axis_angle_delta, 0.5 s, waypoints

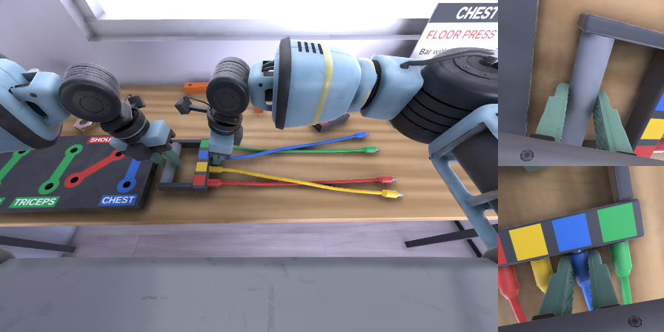R 479 86 27, 1 27 -96, 100 1 2, 16. L 459 206 26, 1 -20 -98, 1 -98 20, 26. Base. Head 0 57. Camera 215 0 390, 54 0 -84, 0 -100 0

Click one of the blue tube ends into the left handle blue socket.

right position: -0.2 0.7 0.1; rotation: 0.98 0.08 0.21 1.6; gripper: 0.0
left position: 0.0 -0.7 0.1; rotation: -0.96 0.03 -0.28 1.4; gripper: 0.0
head: -0.1 -0.1
